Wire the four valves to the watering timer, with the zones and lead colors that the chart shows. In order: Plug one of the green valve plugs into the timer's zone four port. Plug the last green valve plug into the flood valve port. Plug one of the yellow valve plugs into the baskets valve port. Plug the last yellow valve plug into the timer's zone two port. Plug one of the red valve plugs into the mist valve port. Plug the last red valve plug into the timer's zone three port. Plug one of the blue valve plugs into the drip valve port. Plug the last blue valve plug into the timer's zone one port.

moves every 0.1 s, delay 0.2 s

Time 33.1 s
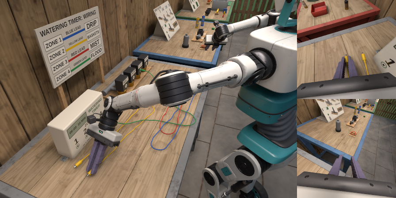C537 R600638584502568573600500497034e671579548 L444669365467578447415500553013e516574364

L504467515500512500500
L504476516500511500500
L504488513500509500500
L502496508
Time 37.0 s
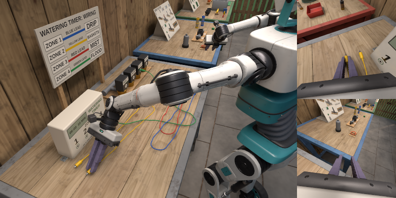C537 R600638584502568573600500497034e671579548 L443670367464578449418500558012e516574364

L502470508500508500500
L504467515500511500500
L504475516500511500500
L504487513500509499500
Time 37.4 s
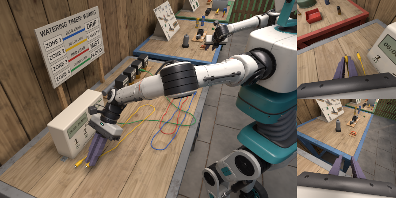C537 R600638584502568573600500497034e671579548 L444658370458578453426500567012e520564362

L502496507
L500499503500501500500
hold
hold
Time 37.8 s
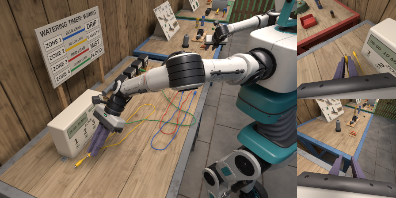C537 R600638584502568573600500497034e671579548 L445655374454578457431500573012e522561361

L503499507500501500500
L507498517500503500500e500504498
L512496530500506500500
L515494540500507500500
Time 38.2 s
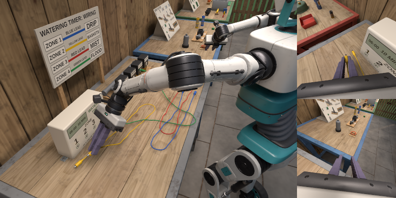C537 R600638584502568573600500497034e671579548 L446654378453578458433500574012e522561361

L517493546500508500500
L519493549500509500500
L519493549500509500500
L519492549500509500500
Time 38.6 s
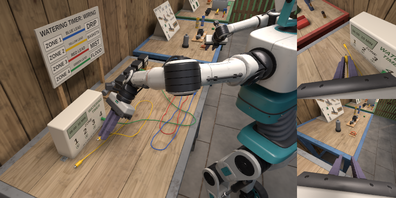C537 R600638584502568573600500497034e671579548 L454651398448578464443500582012e519566362

L519492550500509500500
L519493550500509500500
L519494550500509500500
L519494550500509500500
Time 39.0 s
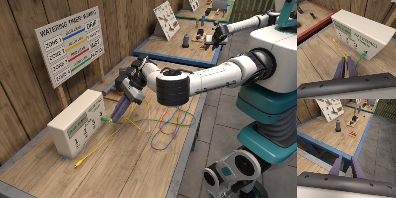C537 R600638584502568573600500497034e671579548 L462648420444578471455500589012e514580367

L519494550500509500500
L520495551500508500500e491537540
L520497551500508500500e492524542
L519497551500509500500e493513543
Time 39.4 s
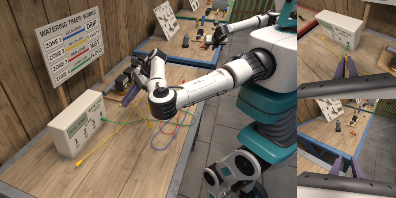C537 R600638584502568573600500497034e671579548 L471645443441578479467500595012e509600382

L520498550501509500500e494504541
L520498550501509500500e495498541
L520499551500509500500e496492542
L520500551500508500500e498489544
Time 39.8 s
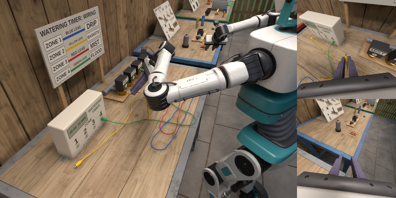C537 R600638584502568573600500497034e671579548 L479644465438578487480500598012e506603401

L521500551501508500500e500486541
L521501550501509499500e502482539
L520502550501509499500e505481540
L520502551501508500500e508481540
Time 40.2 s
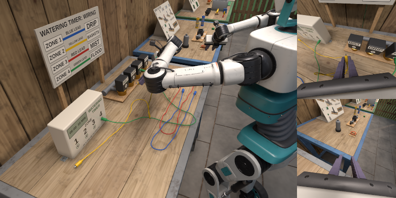C537 R600638584502568573600500497034e671579548 L488644488437578495493501600012e506597421

L521503551501508500500e512485540
L521503550501508500500e516492540
L521504550501508499500
L521504550501508499500
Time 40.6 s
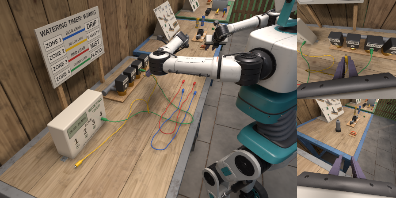C537 R600638584502568573600500497034e671579548 L497645511437577502505501600012e511590440

L521504550501508500500
L520505551501509500500
L520505551500509500500
L518506550501509500500
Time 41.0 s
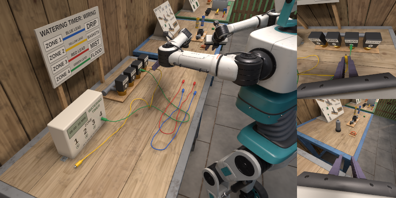C537 R600638584502568573600500497034e671579548 L506647533438578510516500599012e522591456

L506510547501510500500
L493515540501511500500
L487515526501509500500
L486512513501506500500
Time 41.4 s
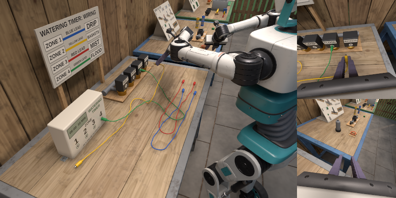C537 R600638584502568573600500497034e671579548 L508651554440578518530501595012e535592468

L491506505501504500500
hold
hold
hold
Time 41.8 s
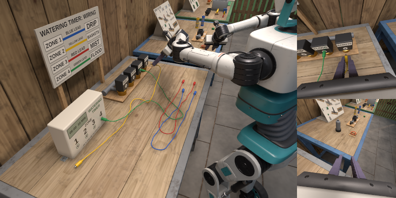C537 R600638584502568573600500497034e671579548 L505654557441578523536500593012e535594468

L492501503
L485501506
L485501507
L487500506
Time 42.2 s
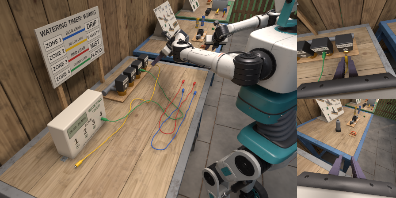C537 R600638584502568573600500497034e671579548 L501654559442578522536500593012e537594469

L489499505
L490499504
L490500504
L489500505
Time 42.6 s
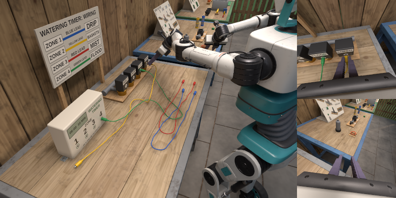C537 R600638584502568573600500497034e671579548 L497654561442578522536500593013e540594471

L492500503
L497500501
L500500500
L502500499
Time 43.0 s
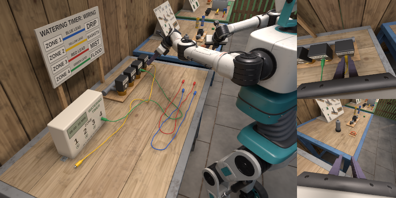C537 R600638584502568573600500497034e671579548 L496654561442578522536500593013e541593472

L503500499
hold
hold
L503500499500500500514
